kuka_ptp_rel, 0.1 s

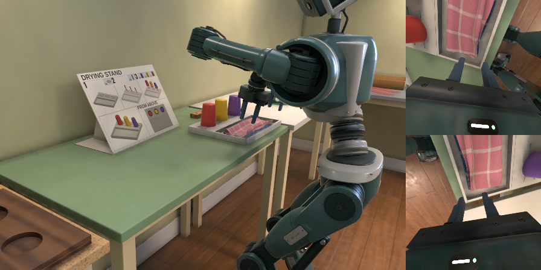R joints 82 95 -89 140 -103 78 -43, 306 -341 98, 18 0 -98, 98 -1 18, 40. L joints 101 1 -103 113 -95 77 23, 314 -66 99, 20 -1 -98, -98 1 -20, 40. Torso joints 353. Base. Camera -199 1097 436, 50 -81 -31, -84 -53 3

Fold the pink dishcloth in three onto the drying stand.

R: PTP_REL {A1 2.04, A2 -0.65, A3 3.29, A4 -1.41, A5 5.14, A6 4.95, A7 -1.05}
R: GRIP(55.0)
L: PTP_REL {A1 1.33, A2 1.27, A3 2.93, A4 -0.59, A5 4.33, A6 1.86, A7 -2.26}
L: GRIP(54.9)
